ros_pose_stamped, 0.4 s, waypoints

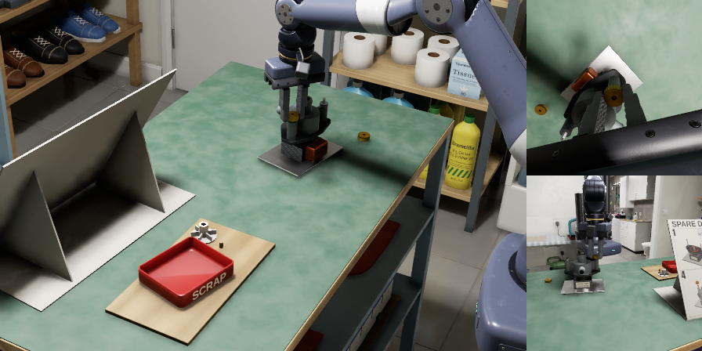R 613 -224 127, 0 0 -100, 72 69 0, 24. Camera 159 1270 969, 27 -80 -54, -94 -34 3
pose: {position: {x: 0.6128, y: -0.2244, z: 0.1266}, orientation: {x: 0.394, y: 0.919, z: -0.001, w: 0.000}}
gripper: {position: 0.0240}

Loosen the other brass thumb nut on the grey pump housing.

pose: {position: {x: 0.6128, y: -0.2239, z: 0.1259}, orientation: {x: 0.319, y: 0.948, z: -0.001, w: 0.000}}
gripper: {position: 0.0350}
